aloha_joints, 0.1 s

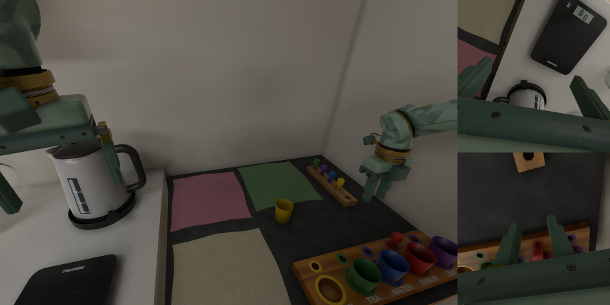R joints 6 122 -32 94 -75 73 -20, 332 -599 986, -6 1 -100, -25 -97 0, 37. L joints 134 19 -98 89 -96 116 -150, 452 58 1183, 0 0 -100, 0 100 0, 110. Torso joints 302. Base. Head -28 30. Camera 160 -43 1363, 76 -41 -50, -47 -88 0
[2.336, 0.329, -1.716, 1.548, -1.670, 2.023, -2.615, 1.00, 0.106, 2.126, -0.558, 1.648, -1.316, 1.268, -0.350, 0.33, 0.302, 0.000, 0.000, 0.000, -0.488, 0.523]

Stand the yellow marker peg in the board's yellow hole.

[2.335, 0.329, -1.716, 1.548, -1.669, 2.023, -2.615, 1.00, -0.111, 2.084, -0.337, 1.466, -1.328, 1.361, -0.417, 0.35, 0.302, 0.000, 0.000, 0.000, -0.489, 0.523]
